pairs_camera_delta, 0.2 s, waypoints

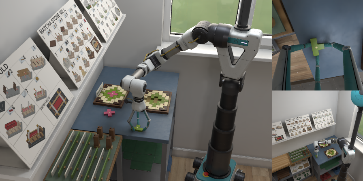R 16 221 2033, 1 83 55, 82 -32 47, 53, tips 0 -33 199, 29 17 200, -29 16 199. Base. Camera 2198, 0 -83 -55

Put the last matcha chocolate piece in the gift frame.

position x=+0 y=-18 z=-9 rotation rx=+0.0 ry=-0.4 rz=-0.3 grip=-15 thumb thumb_x=+0 thumb_y=+2 thumb_z=+0 index index_x=-4 index_y=-2 index_z=-1 middle middle_x=+3 middle_y=-2 middle_z=-1 | base forward=+0 left=+0 turn_left=+0.0
